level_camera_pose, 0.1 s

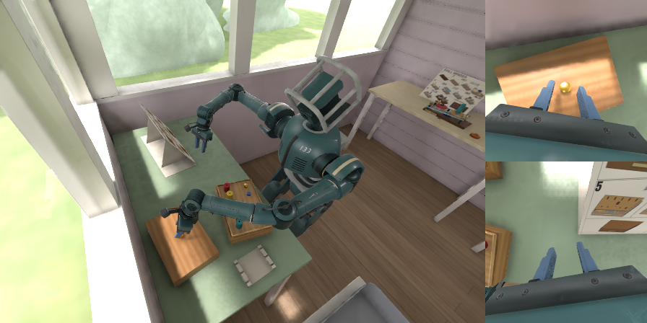R -170 795 894, -14 98 -16, -74 0 67, 40. L -195 822 432, -38 92 -4, -13 -1 99, 44. Base. Camera 949, 5 70 71, 100 -8 0
R458699473486598484426500567040 L451706358462592496487499599044 B500500500

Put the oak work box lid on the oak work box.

L451707358
